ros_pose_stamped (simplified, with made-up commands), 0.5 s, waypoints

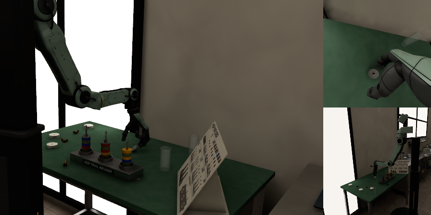R 613 -192 59, -21 31 -93, 53 -76 -37, 80, tips 19 7 149, 31 106 150, 8 106 150, -14 48 80. Base. Camera -1039 -815 660, 94 27 -23, 29 -96 5
pose: {position: {x: 0.6132, y: -0.1921, z: 0.0595}, orientation: {x: -0.938, y: -0.292, z: 0.055, w: 0.180}}
gripper: {position: 0.0801}
thumb: {thumb_x: 0.0193, thumb_y: 0.0067, thumb_z: 0.1489}
index: {index_x: 0.0307, index_y: 0.1061, index_z: 0.1502}
middle: {middle_x: 0.0080, middle_y: 0.1058, middle_z: 0.1496}
ring: {ring_x: -0.0136, ring_y: 0.0483, ring_z: 0.0799}
base: {forward: 0.0000, left: 0.0000, turn_left: 0.000}

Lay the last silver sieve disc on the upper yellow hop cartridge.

pose: {position: {x: 0.6168, y: -0.1984, z: 0.0612}, orientation: {x: -0.938, y: -0.293, z: 0.055, w: 0.179}}
thumb: {thumb_x: 0.0193, thumb_y: 0.0069, thumb_z: 0.1489}
index: {index_x: 0.0306, index_y: 0.1053, index_z: 0.1502}
middle: {middle_x: 0.0084, middle_y: 0.1058, middle_z: 0.1497}
ring: {ring_x: -0.0136, ring_y: 0.0483, ring_z: 0.0803}
